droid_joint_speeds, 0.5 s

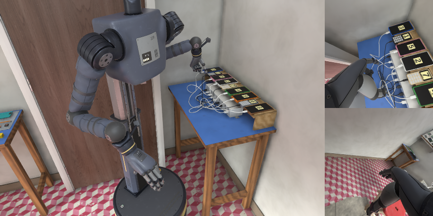R joints -28 13 17 131 28 -71 -14, 340 -300 169, 0 0 -100, 99 17 0, 96, tips 15 -12 123, 21 106 124, 4 106 125, -13 107 122, -28 104 102. L joints -46 5 64 136 31 -100 122, 100 527 231, 54 5 -84, 78 -40 47, 45, tips 15 -16 124, 29 -110 121, 5 -40 64, -10 -37 59, -22 -37 57. Torso joints 887. Base. Camera 752 -672 830, -55 64 -54, 78 62 -5

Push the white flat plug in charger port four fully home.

[0.00, 0.00, 0.00, 0.00, 0.00, 0.00, 0.00, 0.00, 0.000, 0.000, 0.000, 0.000, 0.000, 0.000, 0.000, 0.000, 0.000, 0.000, 0.000, 0.000, 0.000, 0.000, 0.000, -0.03, 0.04, 0.01, 0.07, -0.06, -0.12, 0.11, 0.54, 0.000, 0.000, 0.000, 0.000, 0.000, 0.000, 0.000, 0.000, 0.000, 0.000, 0.000, 0.000, 0.000, 0.000, 0.000, 0.000, 0.000, 0.000, 0.000]
